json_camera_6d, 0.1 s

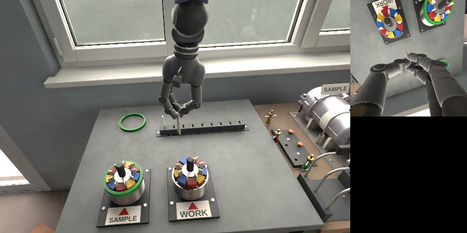R 12 -17 616, -8 76 64, -95 -25 19, 0, tips 0 -6 175, 15 7 178, -15 3 175. Base. Camera 593, -4 -77 -63
{"arm": {"position": [0.012, -0.017, 0.616], "rotation": [-0.305, 0.595, -0.744, -0.949, -0.252, 0.187], "gripper": 0.000, "thumb": [0.000, -0.006, 0.175], "index": [0.015, 0.007, 0.178], "middle": [-0.015, 0.003, 0.175]}, "base": [0.000, 0.000, 0.000]}

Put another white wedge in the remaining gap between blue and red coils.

{"arm": {"position": [0.020, 0.022, 0.570], "rotation": [-0.125, 0.617, -0.777, -0.987, -0.159, 0.033], "gripper": 0.000, "thumb": [0.000, 0.012, 0.164], "index": [0.015, -0.011, 0.169], "middle": [-0.015, -0.009, 0.169]}, "base": [0.000, 0.000, 0.000]}
